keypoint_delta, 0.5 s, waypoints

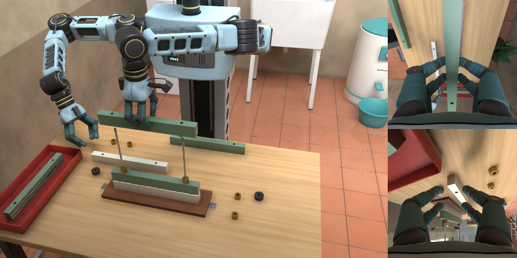R -401 754 968, 40 86 -32, 63 -1 78, 36, tips 18 -26 131, 19 26 131, -19 26 131, -19 -26 131. L -156 542 775, 0 100 2, -27 2 -96, 16, tips 18 16 130, 19 -16 130, -19 -16 131, -19 16 130. Base. Camera 839, -2 60 80, 100 4 0

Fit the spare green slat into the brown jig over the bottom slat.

R545522563579472527537473539t500501500i500501500m500500500r500500500 L501503500503499511495500483t500484493i500527485m500527485r500471485 B500500500
